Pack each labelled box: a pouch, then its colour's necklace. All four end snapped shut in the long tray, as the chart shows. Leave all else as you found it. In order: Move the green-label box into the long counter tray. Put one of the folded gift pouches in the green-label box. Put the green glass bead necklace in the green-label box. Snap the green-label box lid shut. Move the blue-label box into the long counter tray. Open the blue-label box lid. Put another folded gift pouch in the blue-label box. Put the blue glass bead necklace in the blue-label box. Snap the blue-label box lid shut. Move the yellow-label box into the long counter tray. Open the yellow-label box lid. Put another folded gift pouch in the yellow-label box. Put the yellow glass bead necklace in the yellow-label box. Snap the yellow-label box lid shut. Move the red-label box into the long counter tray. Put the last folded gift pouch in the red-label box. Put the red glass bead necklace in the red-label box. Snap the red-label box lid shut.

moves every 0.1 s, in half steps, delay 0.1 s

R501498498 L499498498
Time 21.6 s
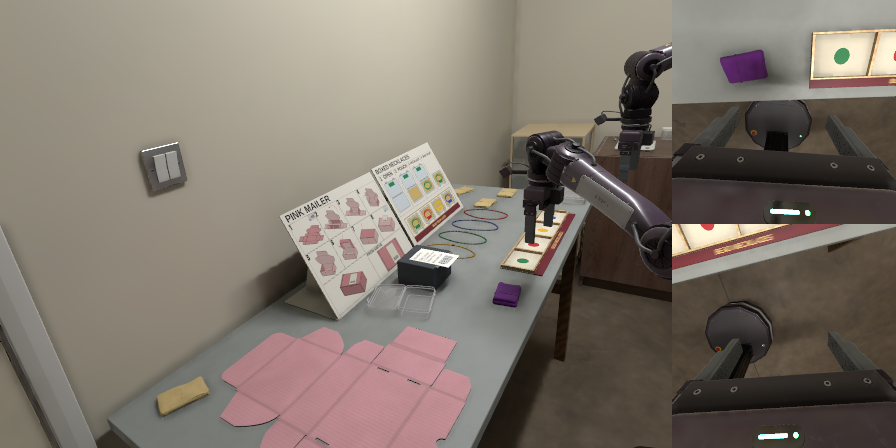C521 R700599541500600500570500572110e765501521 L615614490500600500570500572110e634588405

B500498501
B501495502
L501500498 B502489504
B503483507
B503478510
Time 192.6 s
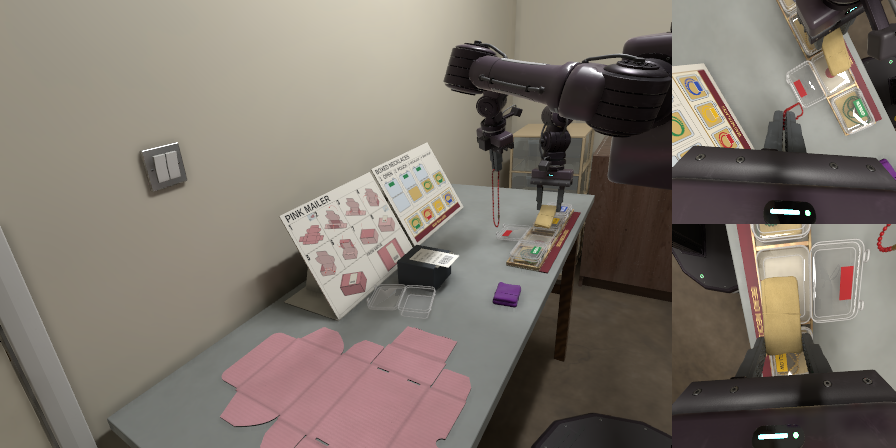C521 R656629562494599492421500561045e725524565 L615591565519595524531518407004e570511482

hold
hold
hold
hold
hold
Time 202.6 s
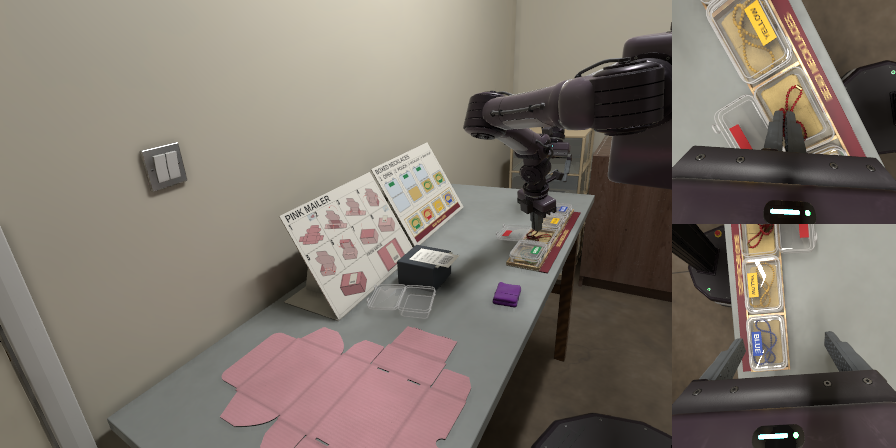C521 R673618605474591466421500561102e723522565 L644641554519595524532517407004e583539491

L507514504
hold
hold
hold
hold
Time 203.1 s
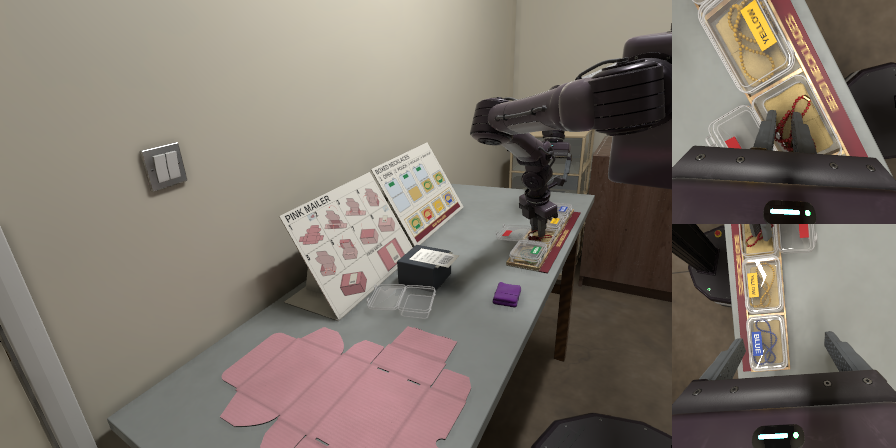C521 R673618605474591466421500561102e723522565 L646645556519595525532518407019e586542492

L499496496
L495476491
L492454486
L489440482e479460498
L489442482
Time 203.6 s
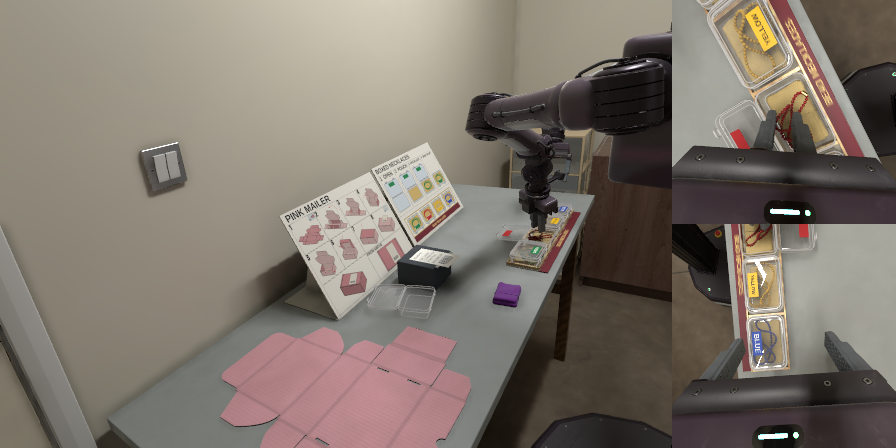C521 R673618605474590466421500561102e723522565 L645638554519595525532518407020e583539491

L492462488
hold
hold
hold
hold
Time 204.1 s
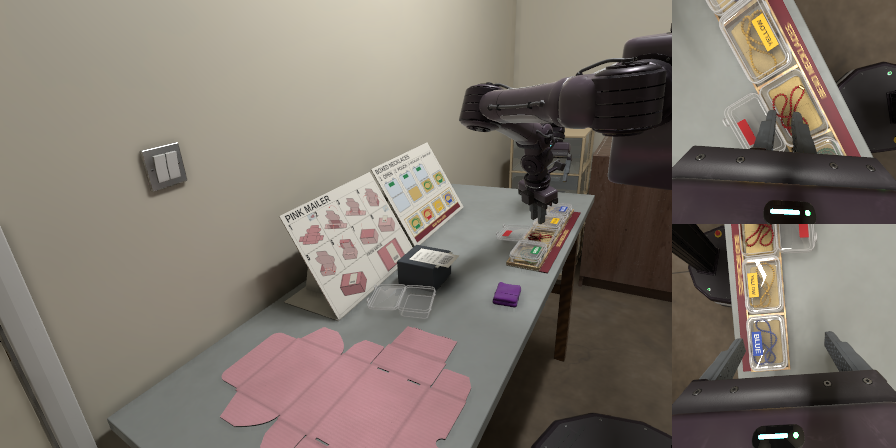C521 R673618605474590466421500561102e723523565 L643632552519595525532518407020e580533490

hold
L475494501512504507540
L452490507527508513540
L444488509533510516540
L446486509532510516540
L446486509531510514540
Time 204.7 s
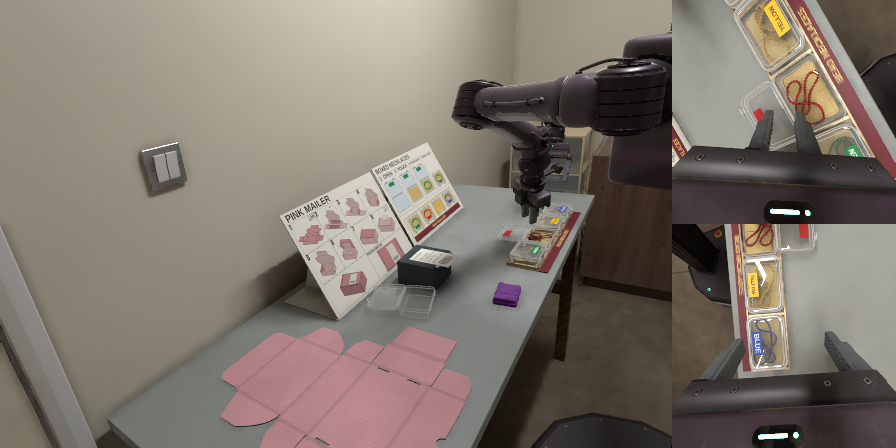C521 R673618605474590466421500561102e723523565 L635631554513591539525535410034e574531487

L448486508531510514540
L448488508532510516540e473486478
L446488509532510516540e476484482
L448494508531510514529e473500477
L453504509531510514500e470524473
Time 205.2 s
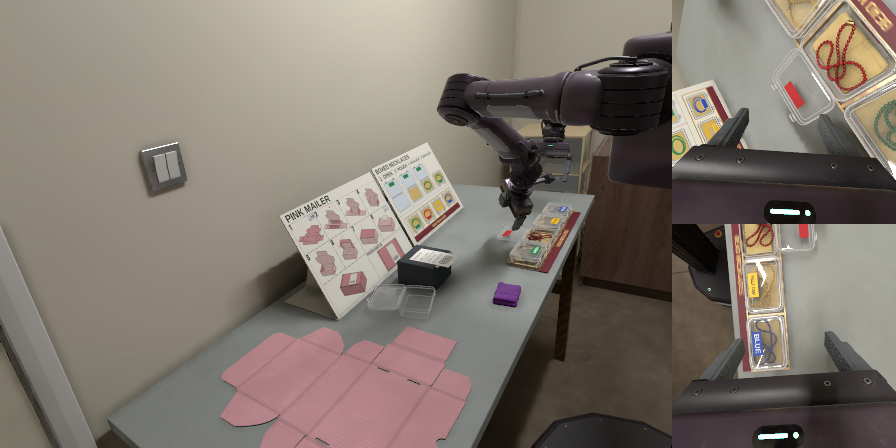C521 R673618605474590466421500561102e723522565 L621628557505577563510562422095e565526480

L461522509529508513500e482542480
L476538509524506510500e495554491
L490544507514504506500e502560493
L499542504e504558493
L508526508e505544495
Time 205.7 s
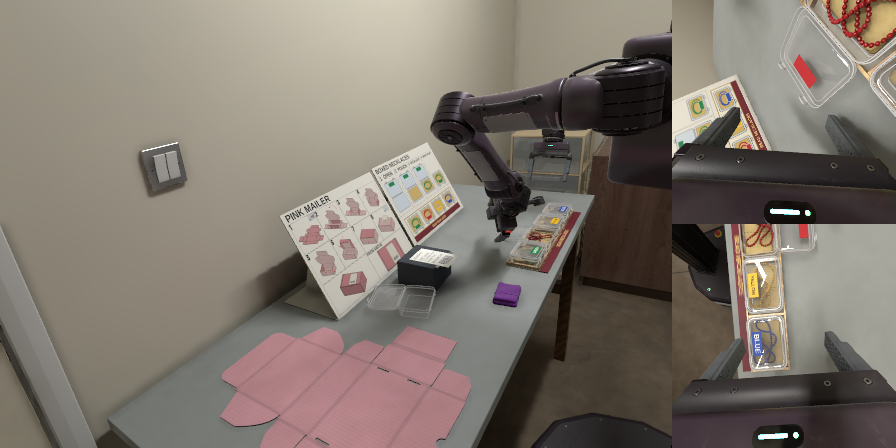C521 R673618605474591466421500561102e723522565 L612635560503562578497578438110e561537475

L514508515e509530502
L515498517e509522504
L512494513e506518500
L505488505
L498478501
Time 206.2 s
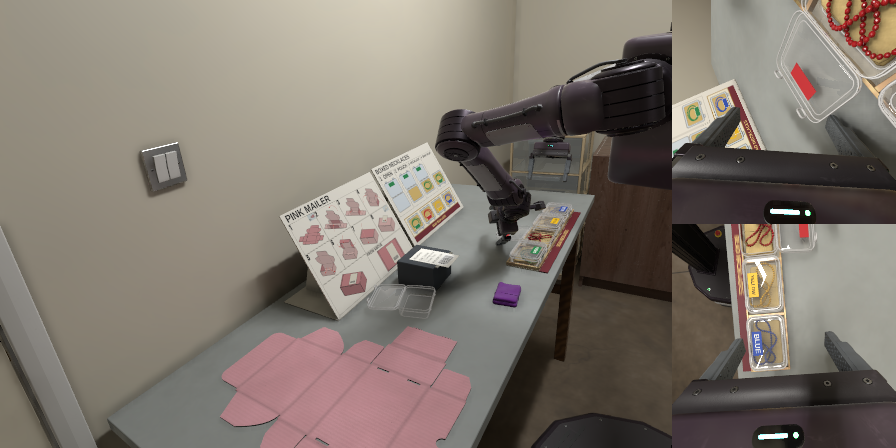C521 R673618605474590466421500561102e723523565 L615638564503562579497579438110e562545475

L499466498
L505460495
L511456489
L518454484
L527460478
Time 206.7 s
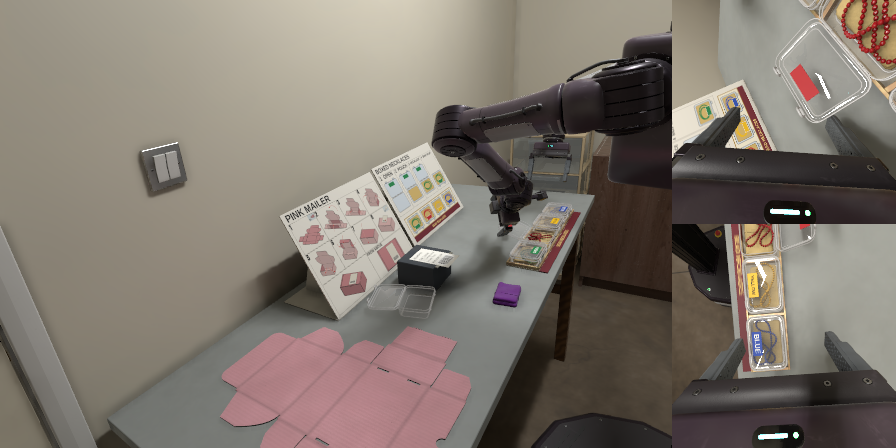C521 R673618605474590466421500561102e723523565 L616629564503562579497579438110e560541473

L532466474e501488504
L538476471
L539486468
L539498468
L536506471
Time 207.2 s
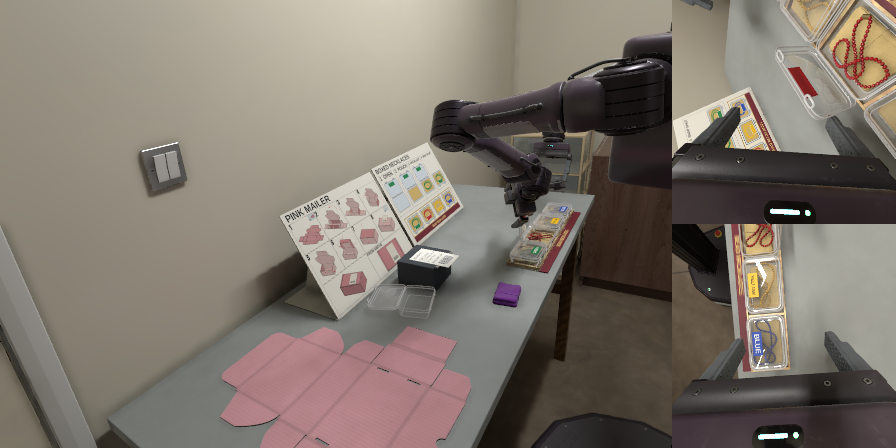C521 R673618605474590466421500561102e723523565 L625622557503562579497579438110e559539473

L522504481
L506500492
hold
hold
hold
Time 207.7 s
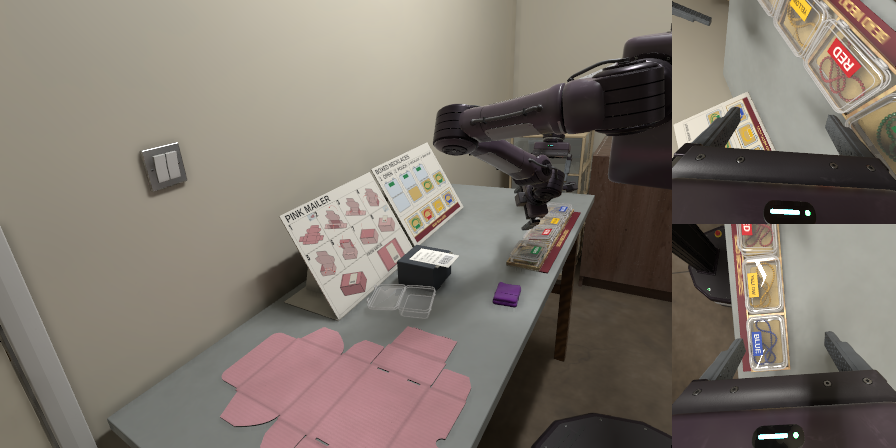C521 R673618605474591466421500561102e723523565 L630622553503562579497579438110e560541474

hold
hold
L532500502
L564500507
L584502510e556540538
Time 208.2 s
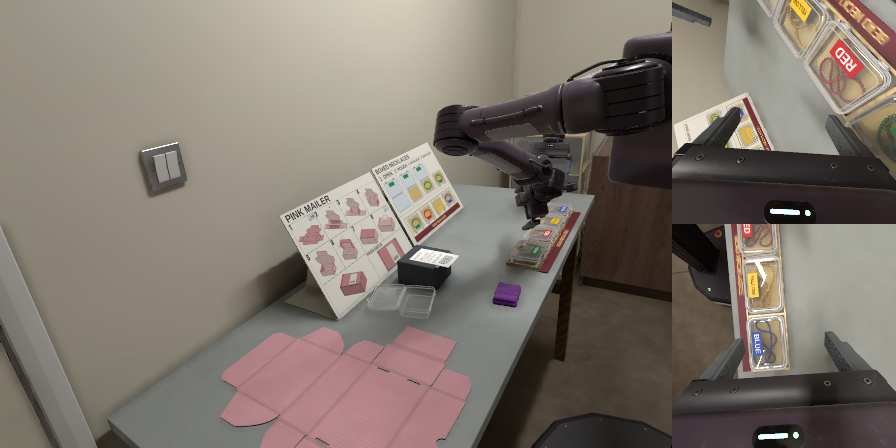C521 R673618605474591466421500561102e723523565 L633623554503562579497579438110e562542475

L586508511
L564522507
L533534499
R496496495 L510528497
L501516498
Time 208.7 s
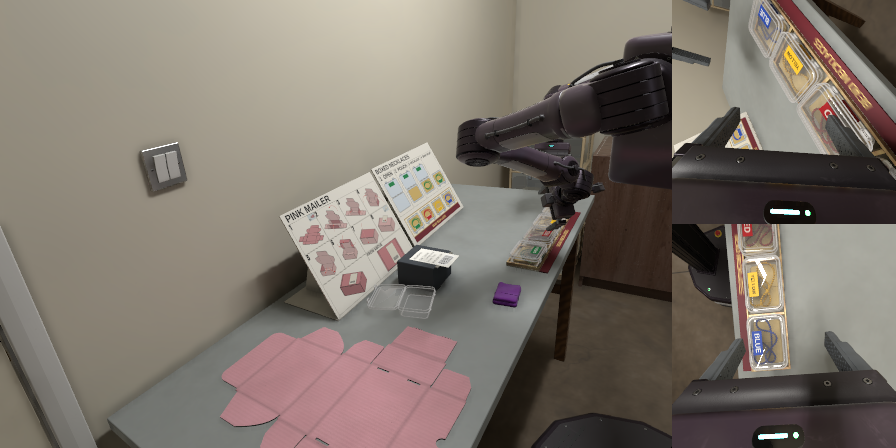C521 R674618605474590466421500561102e723523565 L651628556503562578497578438110e575551483

L499514496
L499514498
hold
L499506498
L499492498
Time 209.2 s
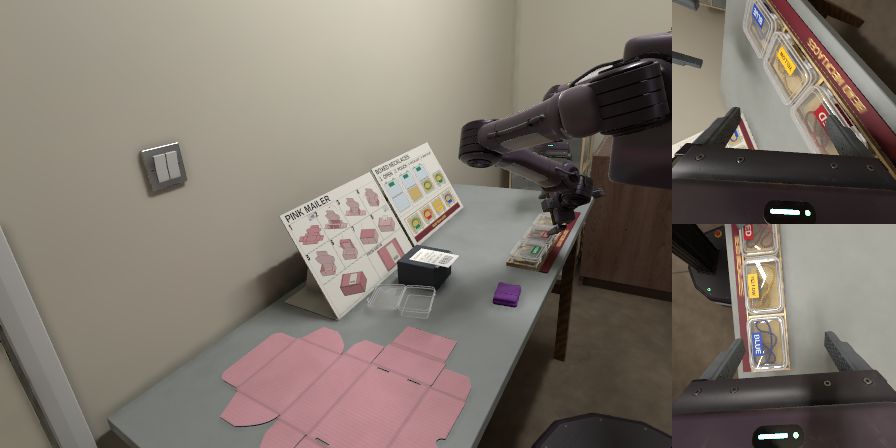C521 R673618605474591466421500561102e723523565 L651630556503562579497579438109e577552483

L498474494
L486454479502500499500
L472446458
L470442446e452478470
L475440441e455484467
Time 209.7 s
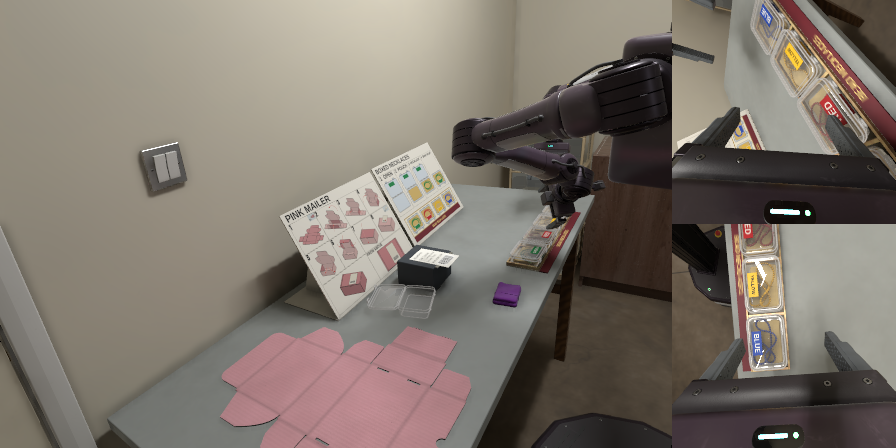C521 R673618605474590466421500561102e723523565 L649624554503562579497579438110e570550480

L477438440e457498458
L479438441
L482448449
L485462461
L492478477
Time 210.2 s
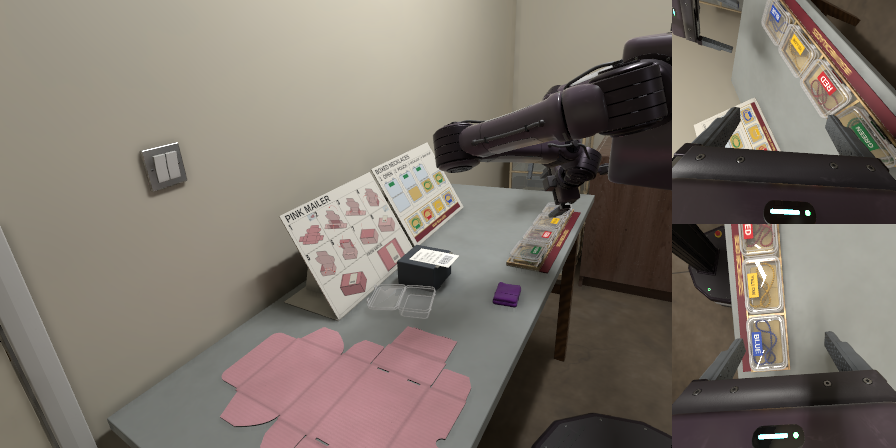C521 R673618605474590466421500561102e723523565 L642607537503562579497579438110e558550468

hold
hold
hold
hold
hold
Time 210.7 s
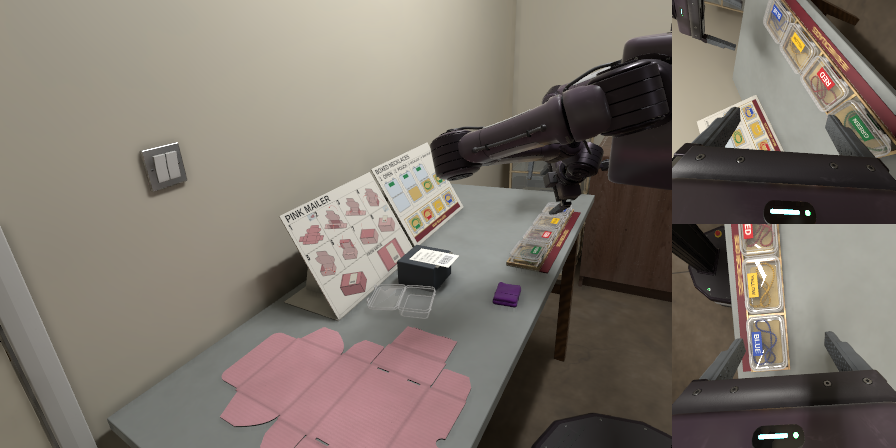C521 R673618605474590466421500561102e723523565 L641604535503562579497579438110e557553465

hold
hold
hold
hold
hold
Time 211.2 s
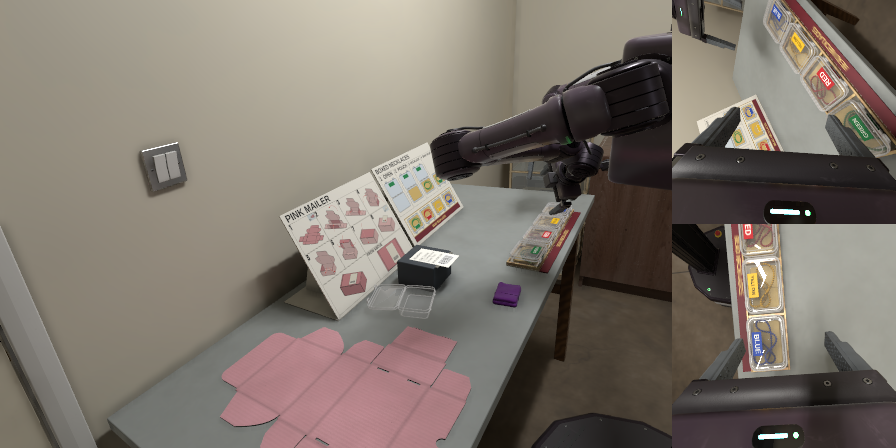C521 R673618605474591466421500561102e723523565 L641604534503562579497579438110e557553465

hold
hold
hold
hold
hold
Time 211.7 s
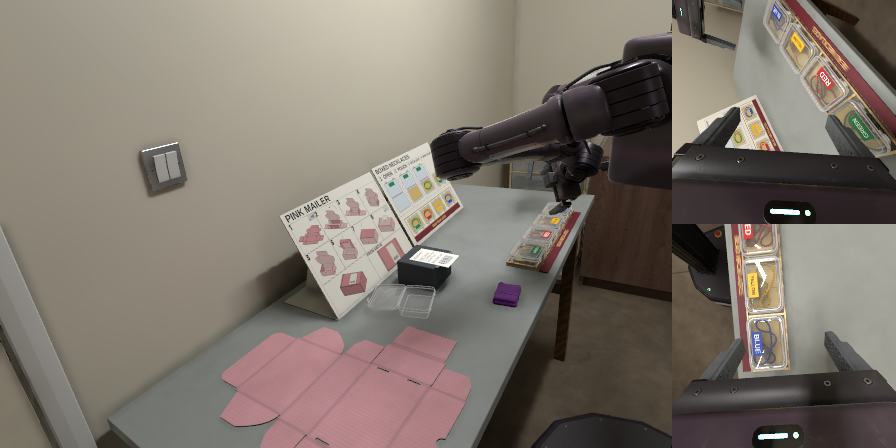C521 R673618605474591466421500561102e723523565 L641604534503562579497579438110e557553465

done
